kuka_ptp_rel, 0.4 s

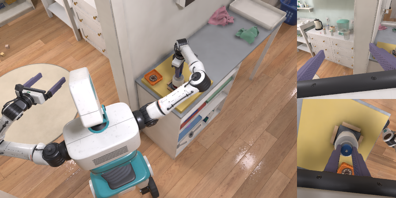R joints 12 121 -24 93 -60 79 138, 327 -576 177, 0 0 -100, -54 84 0, 30. L joints 84 59 -16 134 95 -80 -137, 373 133 477, 70 -66 -29, -66 -75 9, 128. Torso joints 364. Base. Camera -515 -32 1413, 51 -20 -84, -41 -91 -4

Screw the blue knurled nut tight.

R: GRIP(60.0)
